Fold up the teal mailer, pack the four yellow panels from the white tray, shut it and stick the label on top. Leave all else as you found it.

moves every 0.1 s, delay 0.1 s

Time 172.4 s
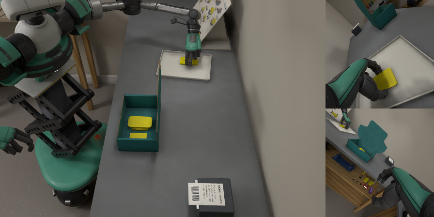C547 R382701393525597503596474509048t515515624i524578625m506578625r490540566l478539559e280671434 L530739555500600500508499600050t515488624i524423625m507423625r490460564l479461558e458689606

Lt501483498i499509499m499509498r500500497l501499497
hold
Lr500500497
L501500501r500500497l500500498
L500486501
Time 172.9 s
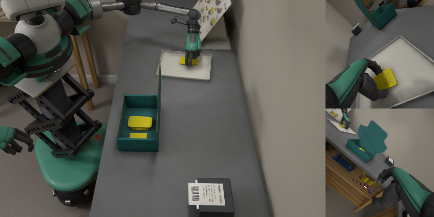C547 R382701393525597503596474509048t515515624i524578625m506578625r490540566l478539559e280671434 L530739555500600500508500600049t515488624i523423625m506423625r490460560l479460554e458689606

L498468499r500499497l500500498
L489454493e495484510
L478451486500499500500
L466458479500498500500r499499499l500499499
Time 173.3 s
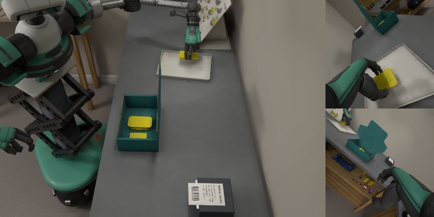C547 R383701393525597503596475509048t515515624i524578625m506578625r490540566l478539559e280671434 L529728554500600500508500600049t515488624i523424625m506423625r490459557l479460552e458685608

L459467474500498500500
L454477470500498500500
L451485468500498501500m500508499r500499499l500499499
L449492467
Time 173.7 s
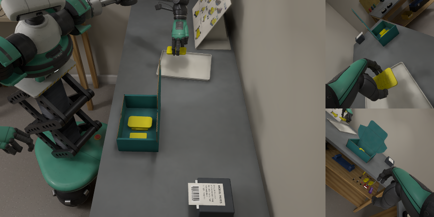C547 R382701393525597503596475509048t515515624i524578625m506578625r490540566l478539559e280671434 L511713542501600501505499600049t515488624i523424625m506423625r490458557l478459551e452682615

L449497467
L449500467500499500500
L449500466e497496504
L451500464
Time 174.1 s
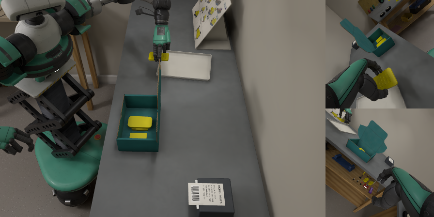C547 R382701393525597503596475509048t515515624i524578625m506578625r490540566l478539559e280671434 L490712528501600501503499600049t515488624i523424625m506423626r490458556l478458551e449681619

L456500460499500501500
L468501453
L481501445
L492501440
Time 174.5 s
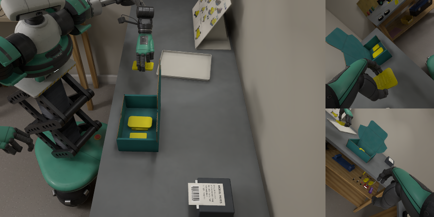C547 R382700393525597503596475509048t515515624i524578625m506578625r490540566l478539559e280671434 L475712513500600501503499600049t515488624i523424625m506423626r490458556l478458551e453681614

L498501439e527501447
L500501439t500483498m500508498r500499500
L501501439
L500501439
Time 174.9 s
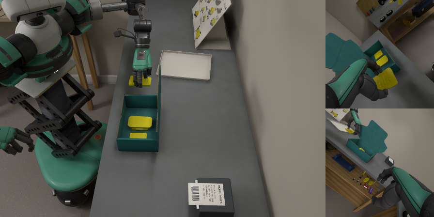C547 R383701393525597503596475509048t515515624i524578625m506578625r490540566l478539559e280671434 L473713485500600501503499600049t515488624i523424625m506423626r490457556l478458551e465682593

L501501439
L501503440499499499500e502496443
L501508443
L502526460
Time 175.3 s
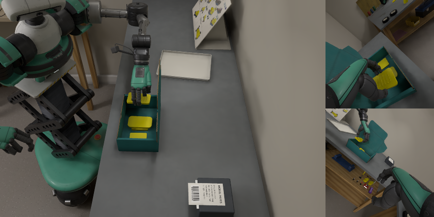C547 R382700393525597503596475509048t515515624i524578625m506578625r490540566l478539559e280671434 L474714460500600501503499600049t514488624i523424625m506423626r490457556l478458551e468682568

L502545479
L503547493
L503536499
L502523501e499509502
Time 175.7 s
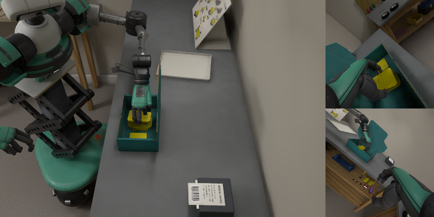C547 R383701393525597503596475509048t515515624i524578625m506578625r490540566l478539559e280671434 L474730451500600501503499600049t514488624i523424625m506423626r490457556l478458551e467688558

L501515501500500500500e500503502
L500508500
L501505500
hold
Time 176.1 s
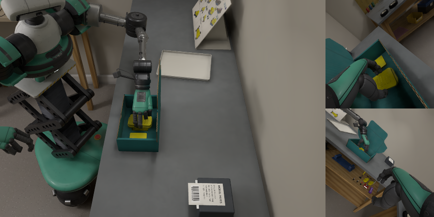C547 R382701393525597503596474509048t515515624i524578625m506578625r490540566l478539559e280671434 L474735451500600500503500600049t514488624i523424625m506423625r490457556l478458551e467690558

hold
hold
L500500500500500500500
hold
hold
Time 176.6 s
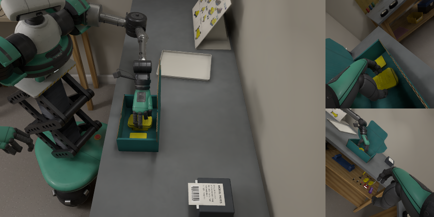C547 R382701393525597503596474509048t515515624i524578625m506578625r490540566l478539559e280671434 L474735451500600500503500600049t514488624i523424625m506423625r490457556l478458551e467690558

hold
L500500500
hold
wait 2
R511499501503502500500 L500502501t501488499i499506499m500506499
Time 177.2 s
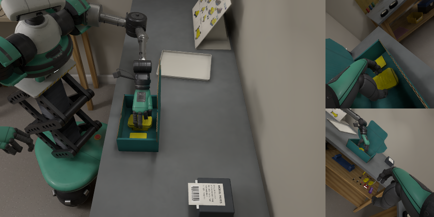C547 R382701393525597503596475509048t515515624i524578625m506578625r490540566l478539559e280671434 L474735451500600500503500600049t514488624i523424625m506423625r490457556l478458551e467690558

R523497501506505500500 L501503501t500496500i500502500m500502500
R532497501509507500500 L501503501t500501500i500499500m500499500
R536496501510508500500 L500498501t500501500i500499500m500499500
R539496501511508500500 L498481501t500502500i500498500m500498500
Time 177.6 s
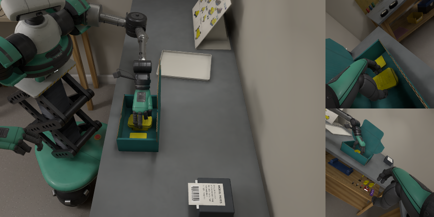C547 R392699394525596511597474500048t515515624i524578625m506578625r490540566l478539559e284670428 L474735451500600500503500600052t514489624i523422625m507422626r490457556l478458551e467690558

R539496501511509500500 L496459502t500502500i500498500m500498500
R538496502511509500500 L493443507499498501500t500506500i500492500m500493500r500501502l500501501
R537496502511509500500 L492442518499496503500t501505500i500492500m500492500r500503503l500501503e504475516
R538496502510508500500 L492458540497491505500t501503500r500502506l501502506
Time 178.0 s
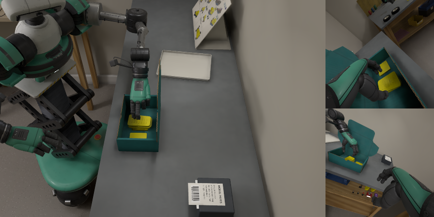C547 R406698395526594522596476486048t515515624i524578625m506578625r490540566l478539559e294670418 L473721453500600500502500600057t514492624i523419626m507419626r490457556l478459551e468685559

R538496502510508500500 L492478561495486508500t501500500i500497500r500500504
R539495503511509500500 L492491573494484510500r500500503l500501502
R538495503511509500500 L494492574494483512500t500499500r500500502l500500502
R537496502510509500500 L504490568492479514500r500500502e474499578
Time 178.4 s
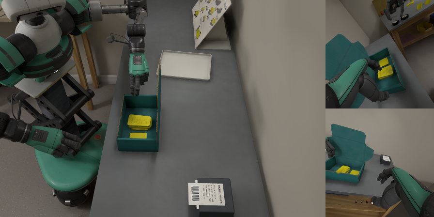C547 R424696396529589534593481470048t515515624i524578625m506578625r490540566l478539559e306675409 L469709477490599491481507598067t515494624i523413626m507413626r490459562l478461556e467682583

R537497501510509500500 L516488561491476516500r500500502e467496572
R538497502511509500500 L529487549490474517500r500500502l500500502e468495555
R538496502511509500500 L539487537490473517500r500500502
R538498502511509500500 L544487529490472517500
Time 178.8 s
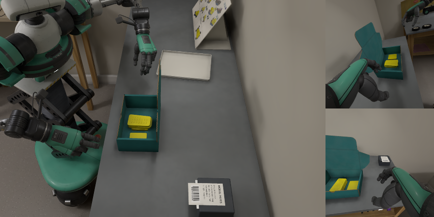C547 R439694398533583544589487456048t515515624i524578625m506578625r490540566l478539559e320680403 L475703499476592471447513584066t515494624i523413626m507413626r490459564l478461558e455681612

R538498501510509500500 L545486527490472517500r500501501l501500501
R537497502510508500500 L545486527490472517500
R536496502510508500500 L543486526490473516500
R529497502509507500500 L535489521491478513500
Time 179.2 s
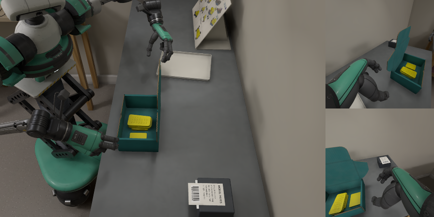C547 R455692399538576552583496445048t515515624i524578625m506578625r490540566l478539559e335685400 L494697510471580447416506555066t515494624i523413626m507413626r490460566l479461560e447680621

R521498501506506500500 L526492515494484509500
R511499500 L513496507497491505500
R504499500501501499500 L504498503
hold
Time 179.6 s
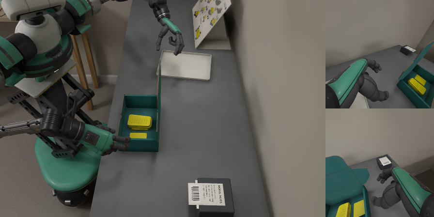C547 R463691399542572555579500439048t515515624i524578625m506578625r490540566l478539559e344686400 L503694515474572435407500537066t515494624i523413626m507413626r490460566l479461560e445679623

hold
hold
hold
B500498502
B500492507
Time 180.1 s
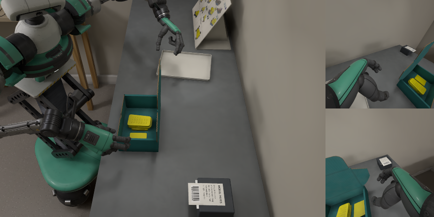C547 R463691399542572555580500439048t515515624i524578625m506578625r490540566l478539559e344686400 L503694515474572435407500537066t515494624i523413626m507413626r490460566l479461560e445679624

B499483515
B498473523
B498464530
B499456536
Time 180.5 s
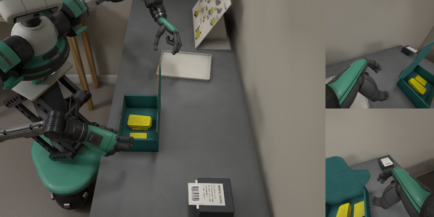C547 R465691399539572557582500443048t515515624i524578625m506578625r490540566l478539559e345686395 L499694516478572434405500532066t515494624i523413626m507413626r490460566l479461560e438679622

L499499498 B499450542
B499445547
B499442550
B499439552
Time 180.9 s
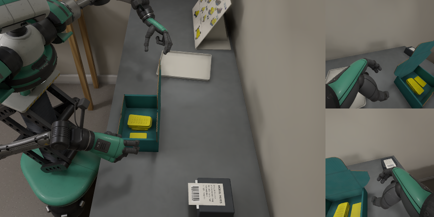C547 R470691394532572562589500454048t515515624i524578625m506578625r490540566l478539559e351686377 L489694515486572432402500520066t515494624i523413626m507413626r490460566l479461560e417679613

B498438553
B498438553
B499440551
B499443548
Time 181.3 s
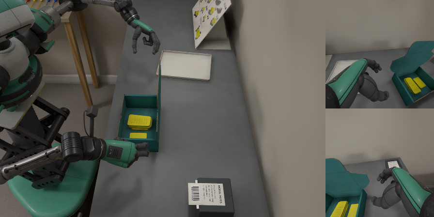C547 R476691391522572566595500468048t515515624i524578625m506578625r490540566l478539559e362686356 L477694513496572431400500505066t515494624i523413626m507413626r490460566l479461560e391679600

B499449544
B499455539
B499462532
B498470525
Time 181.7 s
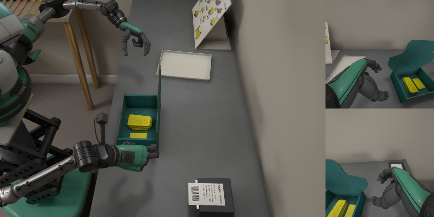C547 R483691388514572568598500480048t515515624i524578625m506578625r490540566l478539559e373686339 L468694510505572431400500493066t515494624i523413626m507413626r490460566l479461560e371679585

B499480518
B499489510
hold
hold
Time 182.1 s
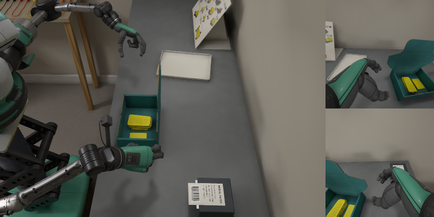C547 R485691388511572569599500484048t515515624i524578625m506578625r490540566l478539559e379686333 L465694509508572431401500488066t515494624i523413626m507413626r490460566l479461560e363679577

hold
hold
hold
R505503504t500503500i500498500m500497500 L513501494t500498500i500502500m500503500
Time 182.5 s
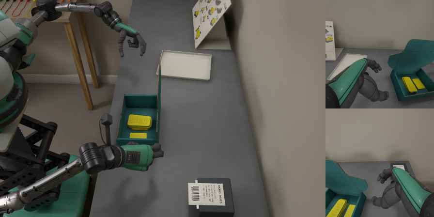C547 R485691388511572569599500484048t515515624i524578625m506578625r490540566l478539559e379686333 L465694509508572431401500488066t515494624i523413626m507413626r490460566l479461560e363679577

R510507511t500505500i500495500m500495500 L528504490t500495500i500504500m500505500
R515510517m500495500 L540507486i500504500m500505500
R517512519t500505500i500496500m500495500 L546507484t500496500i500505500m500505500
R513511522500501500500t500504500i500496500m500495500 L548506482t500496500i500504500m500505500
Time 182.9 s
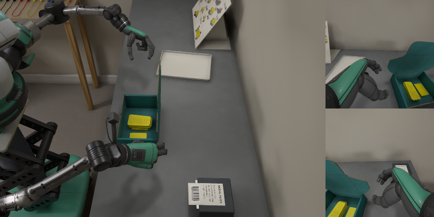C547 R489694393511572569599500484039t515519624i524573625m506573625r490540566l478539559e382687335 L477696505507572431401499489058t515490625i523416626m507418626r490460566l479461560e373682574

R508511523t500504500i500496500m500495500 L545507481t500496500i500505500m500505500
R504510525t500504500i500496500m500495500 L534510473t500496500i500505500m500506500e533503476
R502510525t500504500i500496500m500495500 L521513465t500496500i500505500m500506500e525502480
R500508521t499504500i500496500m500495500 L510513465t500496500i500505500m500506500e517502485
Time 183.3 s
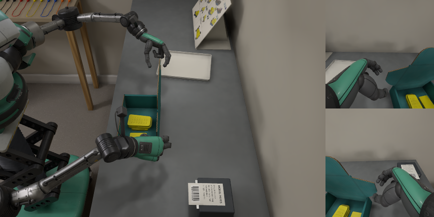C547 R492699403511572569599500483029t516524624i524569625m506567625r490540566l478539559e388690339 L493700496507572431401499489047t515485625i523422626m507424626r490460566l479461560e390685564

R500506516t499504500i500496500m500495500 L503510473t500496500i500505500m500506500
R500502509t500504500i500496500m500495500 L499505485t500496500i500505500m500506500
Rt500505500i500496500m500495500 Lt500496500i500505500m500506500
Rt500505500i500496500m500494500 Lt500495500i500506500m500506500
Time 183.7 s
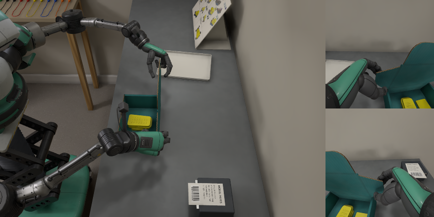C547 R493701408512572569599500483019t515528624i524564625m506561626r490540566l478539559e390691341 L495703486508572431401500489036t515481625i523428626m506432626r490460566l479461560e395686559

Rt500505500i500496500m500494500 Lt500495500i500506500m500506500
Rt500505500i500496500m500494500 Lt500495500i500506500m500506500
Rt500505500i500496500m500494499 Lt500495500i500506500m500506500
Rt500505500i500495500m500500499 Lt500495500i500506500m500506500
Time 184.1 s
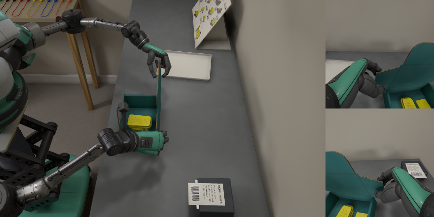C547 R493701408512572569599500483009t515534624i524560625m506555626r490540566l478539559e390691341 L495703486508572431401500489025t515476625i523435626m506438626r490460566l479461560e395686559

Rt500505500i500495500 Lt500495500i500506500m500506500
Rt500500499i500495500 Lt500494500i500506500m500506500
Rt500499500i500495500 Lt500494500i500506500m500506500
Rt500507498i499498499m500497499r500500499 Lt500494500i500506500m500501499
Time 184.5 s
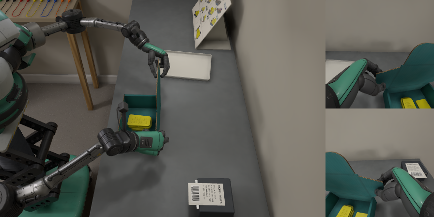C547 R492701408512572569599500483002t515537624i524554625m506556625r490540566l478539559e390691341 L495703486508572431401500489010t515469625i523443626m507446626r490460566l479461560e395686559

Rt502519493i498494496m499491496r500500497l501500498 Lt499494500i500506500
Rt503530487i497489494m499487493 Lt499494499
Rt504529486i497487493m499486492r500500497l501500497 Lt500494500i500503499
Ri497487494r500500497 Lt500498500i500504499m500501500
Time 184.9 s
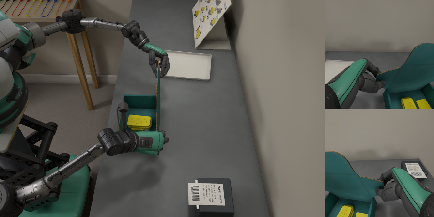C547 R492701408512572569599500483000t515541624i524552624m506554625r490540564l479540558e390691341 L495703486508572431401500489001t515463625i524448626m507446625r490460566l479461560e395686559

Rt504527487r500500497l500500498 Lt501488496i498509497m499506498r500500499l500500499
Rr500500497l500500498 Lt503477490i496514494m499511494r500500497l500500497
Rm499486492r500500497l500500498 Lt504470485i494518492m499514492
Lr500500497
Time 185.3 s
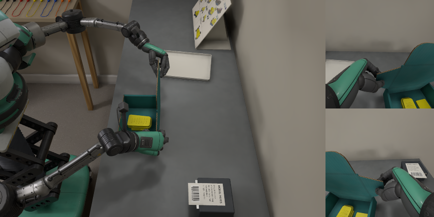C547 R493701408512572569599500483000t515541624i525552624m506554625r490540561l479540555e390691341 L495703486508572431401500489000t515461624i524449626m506447625r490460565l479461559e395686559

Rr500501497l500501498 Lt504470485m497513493r500500497l501499498
Li493517492l501499498
L499498501r500500497l501499498
Rr499501499l500501498 Lr500500497l500500498
hold
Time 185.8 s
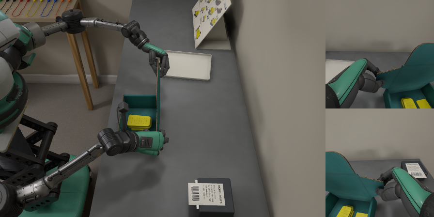C547 R493701408512572569599500483000t515541624i525552624m506554625r490541557l478541553e389691341 L495703486508572431401500488000t516461624i526450626m509448625r490460560l479460555e395686559

Lt504470485r500499498l500500498
Rr500501499
R499501499t504525488i495489495m500486493 L500501501t504472487i493516493r499499498l500499498
R498502500500501500500t504524489i496490495m500487493r500502499 L499503501500499500500t504473488i493515493m496512494r499499499
R496504500500504500500t503522490m498488494 L498504501500497500500t504474488m496511494r499499499
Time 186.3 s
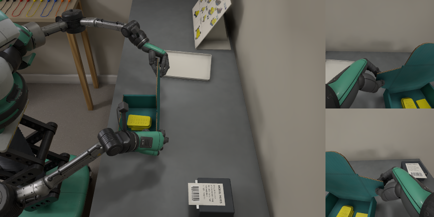C547 R492701408512572569599500483000t515541624i524552624m507554624r490542556l478541551e389691341 L495703486508572431401500489000t516461624i526450626m509448625r490459557l479460552e394686559

R494504500500507500500i498490495 L495505501500493500500t504475489i493514494r500498499l500499499
R493505501499511501500t502521491i497491496 L493506500500489500500i493511495m501509495
R492506502499514501500 L491506499500486500500
R491506503499517502500 L490505497501483502500t503475489
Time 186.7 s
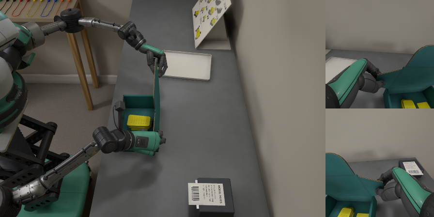C547 R490701409518572567597499474000t515541624i523552624m505554625r490543556l478541551e387691339 L493704487515572432402500480000t516462625i526452625m505449625r490458556l478458551e393685561

R490505505499519504500 L489505495502481504500
R489505508499521506500t504520492i499492497e506497504 L489504493502479505500
R489504510499523507500e512496509 L489504491501478506500
R490503513500524507500e518497514 L489503488500476506500
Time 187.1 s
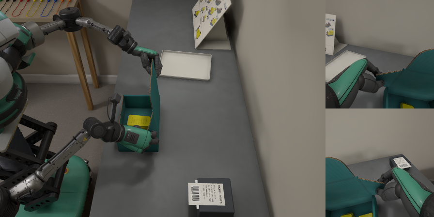C547 R487702410533573560587502450000t514541624i523552624m505555625r490543556l478541551e387690339 L489704486529573439411498455000t515461624i523450626m508446625r490457556l478458551e392685562

R492503515501525507500e523498520 L490503486500475506500
R493502516501525507500 L491502484499475506500t504478491m498512494
R494502517501525507500 L492502482498475507500
R495502517502524507500 L494502482498476507500e525494468
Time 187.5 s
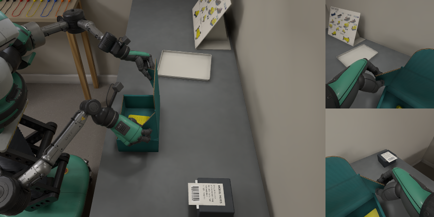C547 R483701413546576547564509424000t515540624i523552624m504554625r490543556l478541551e395689346 L486704483543576451432492427000t515460624i523449626m508447625r490457556l478458551e399684555

R496502517502523506500 L495501483498477506500
R497502516502517505500 L497501484498483505500
R498502515501509503500t502521491m501491494 L498501485499492503500t503476490m497509495
R499501513 L499501486
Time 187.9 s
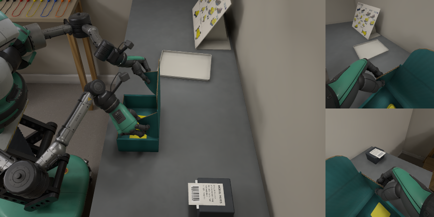C547 R482701417553577535538515409000t516540624i524553625m505553624r490543556l478541551e404688357 L484704478551578462456485411000t516462624i523449626m508449624r490457556l478458551e407682544

R500501512 L499501488
R501501510t499520491i498490496m499491495 L500501490t502477490m500508496
L500502492
R500502505 L499502495
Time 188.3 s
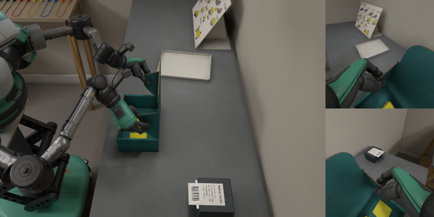C547 R482701421554578531532515407000t518540624i524556625m506554624r490543556l478541551e406688361 L484703475552578465461485409000t517461624i523446627m505449624r490457556l478458551e409681541

R499502500 L499502500t499477491
R499502496501495500500 L500502504499504500500
R500501493500491499500 L500501507500508499500
R500501491499487498500t498519491i497488495e487499479 L501501509501512498500
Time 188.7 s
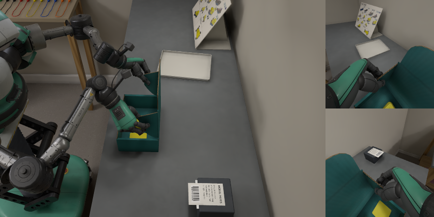C547 R482701419554578532534515407000t517541624i524555625m505553624r490543556l478541551e405688359 L484704476551578465460485409000t517461625i523447626m506449625r490457556l478458551e408682542

R501500489499484498500 L502500510501516497500e485500524
R501500491499486498500 L502500508501514498500
hold
Rt500520492i497491497 L500500501500502500500
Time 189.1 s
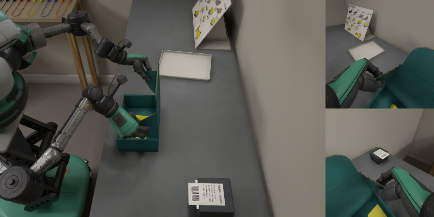C547 R482701416549577540551512415000t515540624i524553624m505553624r490543556l478541551e400688351 L484704480547577457444488418000t516461625i523448626m506449625r490457556l478458551e403682550

hold
Lt500477490
R500500500t499517493i498492497m500493497 Lt500480492i497513495m500507497
R500499498500497499500t500507498i499497499m500497499 L500499502500503499500t500492497i499505498m500503499
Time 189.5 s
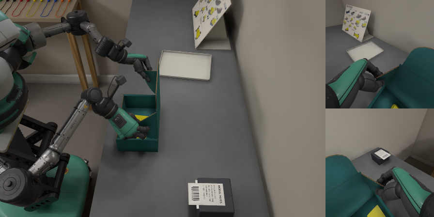C547 R482701415549577541552512416000t515540624i523553625m505553624r490543556l478541551e399688350 L484704480546577457443489419000t515461625i523448626m506449625r490457556l478458551e403682551

R499498496500494499500t500499500i501500500m500501500 L499498504500507499500t500501500i500499500m500499500
R499498495499491498500t500499500i500501500 L500498505501510498500t500501500i501496501
R500498495499488497500t500499500i500502500m500502500 L501498505501512497500t500501500i500496501m500498500
R501499494499486497500t500498500i500502500m500502500 L502499505501514496500i500497500m500497500
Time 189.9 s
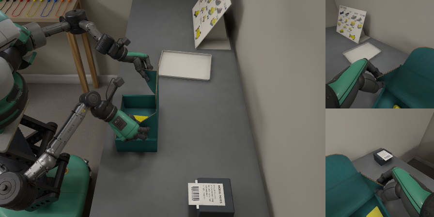C547 R482701414547577544559510420001t515538624i524554625m505554624r490543556l478541551e397688347 L484703481544577453436490424001t515464625i523449626m506448625r490457556l478458551e400682554

R502499494500484496500t500496500i500505500m500505500 L502500506500516496500t500503500i500494500m500495500
R501500493500483496500t500489500i500511500m500511501r500500503l501498503 L501500507500517496500t500509499i500485499m500490500r500502503l500501501
R501500491500482496500t500485500i500515500m500516501r500498506l501498505 L501500509500518496500t500516498i502477497m500485500r500502507l501502505
R500500489500482496500t500482500i500517500m501519501r500496505l500499504 L501500510500518496500t500517499i501479497m500482500r500501505l500502504
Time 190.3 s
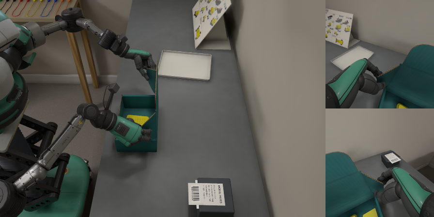C547 R482701412538575554577506437016t515531624i523563625m505562625r490543557l479540552e390689341 L485703484535575444419495442014t515469625i522441627m506440625r490458557l478459551e395684560

R501499487501483495500i500513500m501513500r500498505l500499502 L502500512499517496500t500514500i501484499m500484500r500500503l501502506
R497500483501485496500t500492500r500501503l500500502 L498501516499516497500t500506500r500500502e481497515
R493501478501486497500m500502500r500501503e474494483 L495501522499514497500t500502500i500497501l501500504
R500500475501488498500r500500502 L502500525499512497500r500500502l500500502
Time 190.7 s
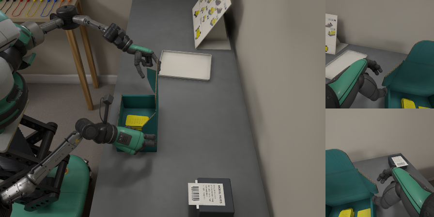C547 R481701406529573562590501457047t515516624i523578625m506578625r490541563l478539556e382689335 L484703489525573436407499463048t515484624i524422625m506422625r490459563l479461558e387684566

R514499474501490498500l500500502 L516500524499510499500r500500502
R526501481501492499500r500499501 L528500517499508500500r500500502
R532502490500494500500r500500501 L533500507500506500500
R527501501500496500500r500500501l501500501 L527500496500504500500
